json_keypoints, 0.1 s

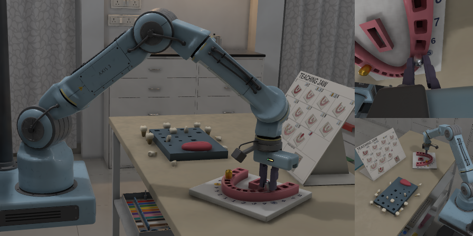R 579 -282 59, 1 0 -100, 52 -86 1, 17. Base. Camera 41 -1372 494, 26 94 -23, 96 -26 3
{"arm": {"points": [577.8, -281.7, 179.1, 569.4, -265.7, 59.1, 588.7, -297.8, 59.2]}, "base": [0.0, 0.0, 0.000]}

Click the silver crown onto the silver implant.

{"arm": {"points": [577.2, -280.9, 178.1, 571.3, -268.8, 58.1, 585.7, -292.9, 58.2]}}
